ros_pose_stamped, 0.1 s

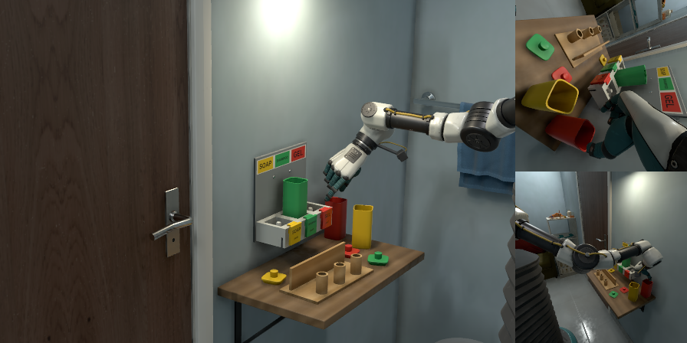R 494 -606 139, 39 -31 -87, 48 87 -10, 44, tips 15 6 124, 15 87 126, 6 44 74, -10 40 66, -21 39 60. Base. Camera 523 1442 753, 9 -96 -26, -100 -9 1
pose: {position: {x: 0.4938, y: -0.6064, z: 0.1391}, orientation: {x: 0.228, y: 0.939, z: -0.109, w: 0.232}}
gripper: {position: 0.0442}
thumb: {thumb_x: 0.0149, thumb_y: 0.0064, thumb_z: 0.1244}
index: {index_x: 0.0145, index_y: 0.0873, index_z: 0.1256}
middle: {middle_x: 0.0060, middle_y: 0.0438, middle_z: 0.0740}
ring: {ring_x: -0.0101, ring_y: 0.0402, ring_z: 0.0658}
little: {little_x: -0.0213, little_y: 0.0387, little_z: 0.0599}
base: {forward: 0.0000, left: 0.0000, turn_left: 0.000}

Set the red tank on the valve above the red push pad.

pose: {position: {x: 0.4901, y: -0.6241, z: 0.1398}, orientation: {x: 0.228, y: 0.938, z: -0.153, w: 0.210}}
thumb: {thumb_x: 0.0150, thumb_y: 0.0058, thumb_z: 0.1244}
index: {index_x: 0.0145, index_y: 0.0875, index_z: 0.1256}
middle: {middle_x: 0.0060, middle_y: 0.0439, middle_z: 0.0737}
ring: {ring_x: -0.0102, ring_y: 0.0403, ring_z: 0.0658}
little: {little_x: -0.0210, little_y: 0.0387, little_z: 0.0599}
base: {forward: 0.0001, left: -0.0001, turn_left: 0.000}
